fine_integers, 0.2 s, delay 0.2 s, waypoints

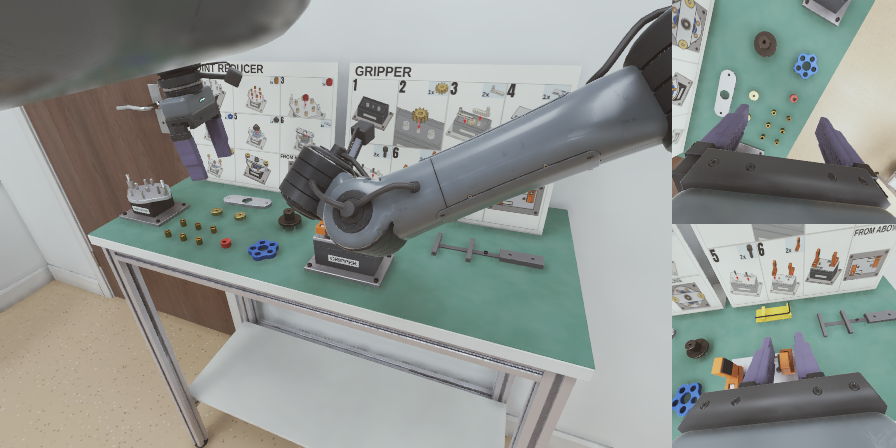R 475 -13 113, 81 -4 -58, 0 -100 7, 29. L 458 291 170, 4 -13 -99, -97 -24 -1, 94. Base. Camera -35 -183 415, 77 36 -52, 39 -92 -5
47452,-1290,11348,27413,461,13996,2950,45814,29106,16952,24102,-18892,1721,9400,0,0,0

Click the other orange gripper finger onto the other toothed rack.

42467,676,15754,27487,370,13893,6950,45765,29082,16974,24103,-18892,1716,9400,12,55,1
